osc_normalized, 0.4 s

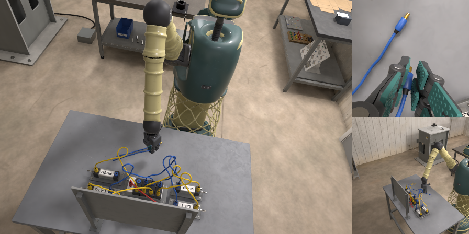R 600 -274 97, -4 6 -100, 67 74 2, 14. Base. Camera 1301 -243 1299, -61 5 -79, -6 99 11

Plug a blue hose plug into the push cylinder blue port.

[0.255, -0.567, 0.074, -0.340, -0.546, 0.512, 0.85, 0.000, 0.000, 0.000]
